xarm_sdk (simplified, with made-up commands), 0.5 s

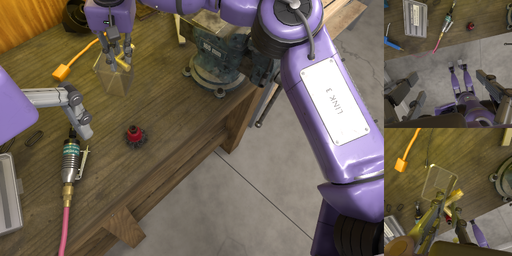R 748 -185 1061, 1 2 -100, -73 -68 -2, 18. L 478 101 1300, 0 0 -100, 0 -100 0, 128. Camera 294 60 1592, 30 -37 -88, -71 -70 5
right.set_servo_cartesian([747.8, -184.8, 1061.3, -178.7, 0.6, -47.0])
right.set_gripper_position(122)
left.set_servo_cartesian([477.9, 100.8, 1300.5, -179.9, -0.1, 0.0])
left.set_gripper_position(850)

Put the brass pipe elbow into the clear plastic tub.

right.set_servo_cartesian([794.2, -177.5, 1056.0, -177.9, 0.2, -58.6])
right.set_gripper_position(0)
left.set_servo_cartesian([477.8, 100.9, 1300.5, -180.0, 0.0, 0.0])
